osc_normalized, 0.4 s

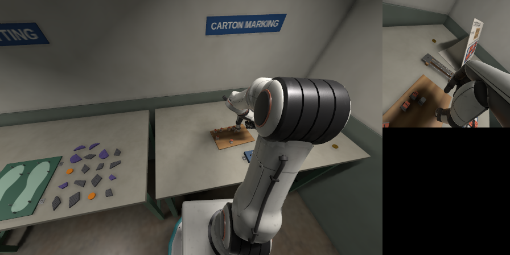R 580 -206 95, 0 -2 -100, 33 -94 2, 27, tips 21 33 177, 21 100 178, 9 62 105, -14 57 93, -30 56 84. Base. Camera 20 152 729, 67 -3 -74, -5 -100 0

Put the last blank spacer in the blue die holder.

[0.184, 0.125, -0.120, -0.001, -0.003, -0.345, 0.61, 0.000, 0.000, 0.000, 0.000, 0.000, 0.000, 0.000, 0.000, 0.000, 0.000, 0.000, 0.000, 0.000, 0.000, 0.000, 0.000, 0.000, 0.000]
